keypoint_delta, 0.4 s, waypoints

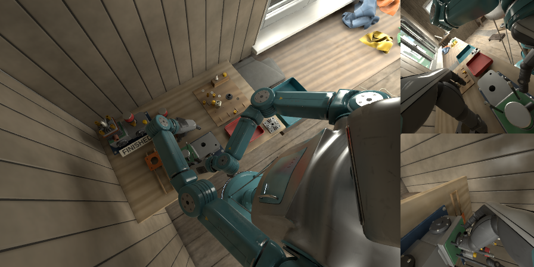R -62 868 177, -33 77 54, -84 2 -54, 13, tips 15 27 125, 15 66 126, 6 44 74. L -73 811 299, 0 100 0, -85 0 -53, 68, tips 15 10 124, 15 -103 124, 6 -44 74. Base. Camera 993, -3 94 35, 100 3 0

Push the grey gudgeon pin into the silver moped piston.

R509501503510497509503501504t500497500i500503500m500500499 L500500500496500498504500502t500500500i500500500m500500500 B500500500
